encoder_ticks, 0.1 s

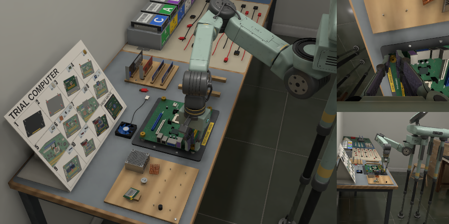R joints 26 106 -86 126 -74 83 18, 525 237 36, -1 0 -100, 99 -16 -1, 15. Torso joints 600. Base. Camera 302 1089 936, 26 -71 -65, -94 -33 -1
2349,3259,1065,3481,1206,2996,2258,15,600,0,0,2048

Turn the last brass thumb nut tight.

2347,3283,1053,3483,1213,2976,2605,0,601,0,0,2048
